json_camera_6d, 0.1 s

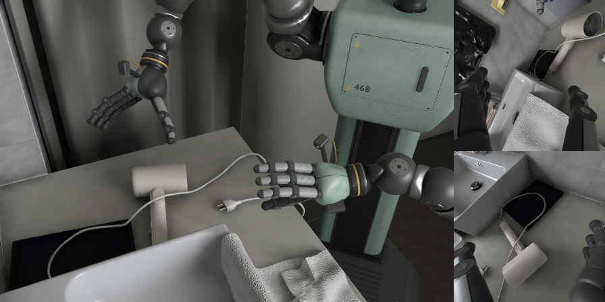R -200 -36 1022, -27 95 -14, -89 -20 41, 126, tips 0 -95 132, 23 93 134, 0 93 134, -23 93 134. L 74 79 893, -98 16 7, 13 38 91, 126, tips 0 76 145, 23 -74 147, 0 -74 147, -23 -74 147. Camera 798, 1 -77 -63
{"right": {"position": [-0.200, -0.036, 1.022], "rotation": [-0.363, -0.234, -0.902, -0.890, -0.198, 0.410], "gripper": 0.126, "thumb": [0.000, -0.095, 0.132], "index": [0.023, 0.093, 0.134], "middle": [0.000, 0.093, 0.134], "ring": [-0.023, 0.093, 0.134]}, "left": {"position": [0.074, 0.079, 0.893], "rotation": [-0.120, -0.909, 0.400, 0.132, 0.385, 0.914], "gripper": 0.126, "thumb": [0.000, 0.076, 0.145], "index": [0.023, -0.074, 0.147], "middle": [0.000, -0.074, 0.147], "ring": [-0.023, -0.074, 0.147]}}

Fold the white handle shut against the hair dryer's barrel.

{"right": {"position": [-0.193, -0.032, 1.033], "rotation": [-0.292, -0.159, -0.943, -0.935, -0.159, 0.317], "gripper": 0.126, "thumb": [0.000, -0.095, 0.132], "index": [0.023, 0.094, 0.133], "middle": [0.000, 0.094, 0.133], "ring": [-0.023, 0.094, 0.133]}, "left": {"position": [0.025, 0.069, 0.901], "rotation": [-0.118, -0.845, 0.521, 0.168, 0.500, 0.849], "gripper": 0.126, "thumb": [0.000, 0.076, 0.145], "index": [0.023, -0.074, 0.147], "middle": [0.000, -0.074, 0.147], "ring": [-0.023, -0.074, 0.147]}}
